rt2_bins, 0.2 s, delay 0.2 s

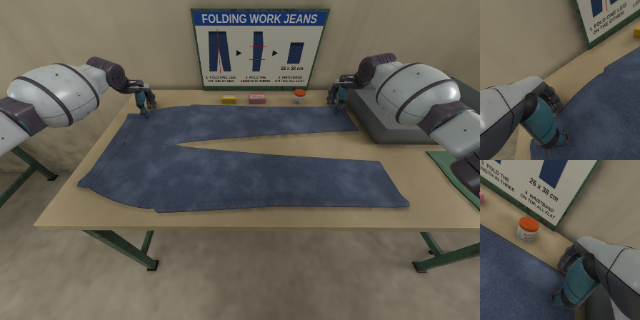R 1004 -446 832, 1 0 -100, 100 -1 1, 56, tips 21 19 153, 30 96 154, 6 97 154. L 978 427 824, 1 0 -100, -100 0 -1, 55, tips 21 -20 153, 30 -96 155, 6 -96 154. Base. Head 0 49. Camera 235 0 1312, 66 0 -75, 0 -100 0

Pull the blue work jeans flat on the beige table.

0 128 128 125 128 128 128 134 128 128 128 128 128 128 128 128 128 128 128 126 128 128 128 136 128 128 128 128 128 128 128 128 128 128 128 128 128 128
